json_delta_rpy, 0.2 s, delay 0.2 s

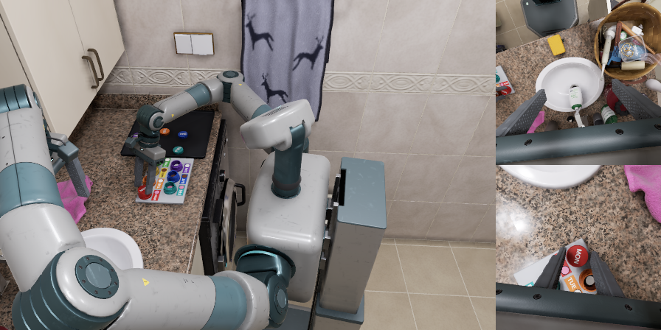R 569 -219 934, 16 30 -94, 89 -46 0, 48. L 476 217 1300, 0 0 -100, 0 100 0, 128. Base. Camera -9 654 1918, 17 -72 -67, -98 -22 -1

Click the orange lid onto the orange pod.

{"right": {"position": {"x": 8.7, "y": -45.2, "z": 4.0}, "rotation": {"roll": 0.0, "pitch": -0.1, "yaw": -0.5}}, "left": {"position": {"x": 0.0, "y": 0.5, "z": -0.1}}}
